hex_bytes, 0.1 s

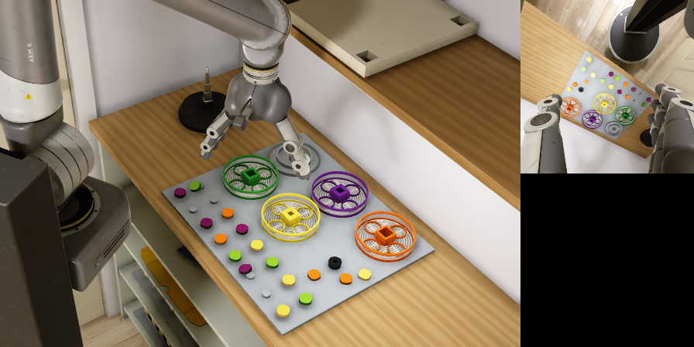R 29 916 1074, 0 100 0, -91 0 41, 152, tips 0 -92 176, 30 90 178, 0 90 178, -30 90 178. Base. Camera 1283, 3 67 74, 100 -4 0

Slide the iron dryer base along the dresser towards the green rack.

8017FD871800800800000800800800800800800800800800800800800800800800
